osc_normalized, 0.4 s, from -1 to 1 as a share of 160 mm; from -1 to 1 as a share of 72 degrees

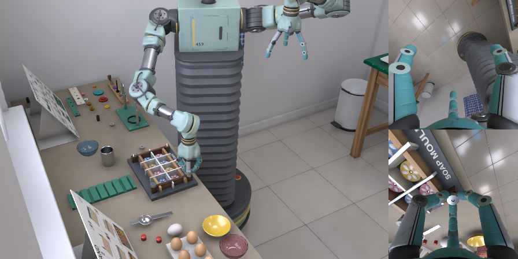R 550 -106 65, 0 0 -100, 57 82 0, 20, tips 0 -18 147, 15 9 147, -17 9 147. L 358 290 505, 0 0 -100, 34 -94 0, 142, tips 0 82 147, 71 -41 147, -71 -41 147. Base. Camera 1908 -127 1200, -83 3 -56, 4 100 -1

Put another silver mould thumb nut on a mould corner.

[0.002, -0.003, -0.005, 0.003, 0.001, 0.663, 0.58, 0.000, -0.042, 0.006, 0.042, 0.022, 0.009, -0.040, 0.029, 0.009, 0.000, 0.000, 0.000, 0.000, 0.000, 0.000, -1.00, 0.000, 0.000, 0.000, 0.000, 0.000, 0.000, 0.000, 0.000, 0.000, 0.000, 0.000, 0.000]
